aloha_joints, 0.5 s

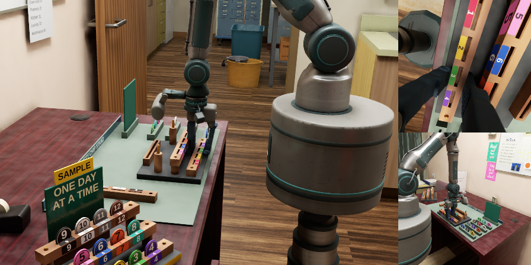R joints -15 40 135 -1 5 96, 382 91 36, 0 0 -100, 99 16 0, 26. Torso joints 194. Base. Camera -34 1436 616, 27 -90 -35, -95 -30 3
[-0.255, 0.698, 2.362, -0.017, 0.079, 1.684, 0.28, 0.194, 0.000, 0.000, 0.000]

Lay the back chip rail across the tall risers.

[-0.256, 0.698, 2.360, -0.005, 0.080, 1.672, 0.45, 0.194, 0.000, 0.000, 0.000]
